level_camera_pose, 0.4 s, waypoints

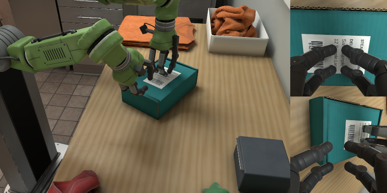R -11 478 671, 33 78 53, 41 -63 66, 16, tips 18 -16 146, 18 16 146, -18 16 146, -18 -16 146. L 58 517 788, 0 100 0, 62 0 78, 6, tips 18 11 147, 18 -11 146, -18 -11 147, -18 11 146. Base. Camera 613, 0 63 78, 100 0 0
R497619418533578553541437566016t500500500i500500500m500500500r500500500 L514629447500600500562500578006t500500500i500500500m500500500r500500500 B500500500

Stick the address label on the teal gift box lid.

R495615412533581549545441567016i500499499m500499500 L514631446500600500562500578006
